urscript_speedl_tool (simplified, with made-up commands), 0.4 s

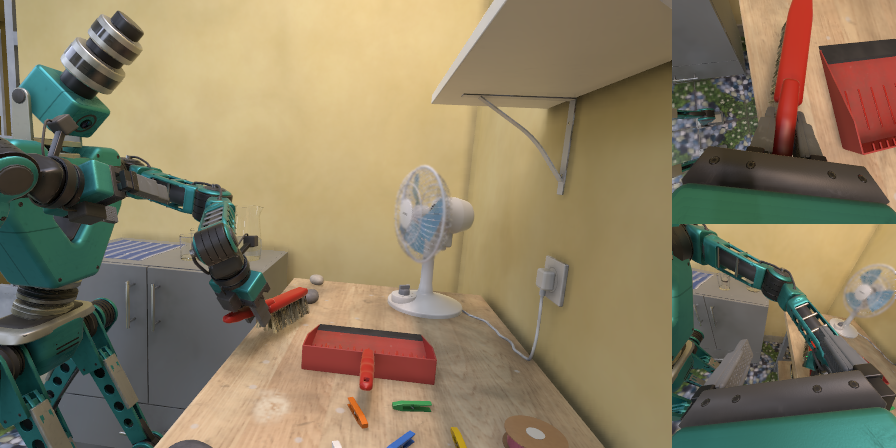R -335 77 636, 27 27 93, 90 -41 -14, 94. L -143 306 744, 26 81 52, 90 0 -44, 26. Camera 371, 1 14 99, 100 -6 0

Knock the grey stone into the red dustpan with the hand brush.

right: speedl(in_tool([0.000, 0.000, 0.000, 0.00, 0.00, 0.00]), a=5)
right: rq_move(0)
left: speedl(in_tool([0.159, -0.097, 0.011, -0.10, 0.00, 0.14]), a=5)
left: rq_move(254)
